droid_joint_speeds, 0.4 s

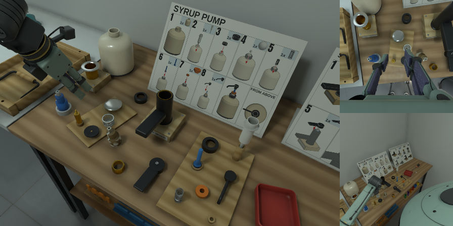R joints -74 97 61 133 -94 -97 118, 624 45 167, 39 4 -92, 2 -100 -3, 40. Torso joints 621. Camera 384 -428 589, 56 39 -73, 62 -78 5

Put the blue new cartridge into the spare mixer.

[-0.25, 0.20, 0.42, -0.75, -0.57, -0.14, 0.73, 0.66, -0.002]
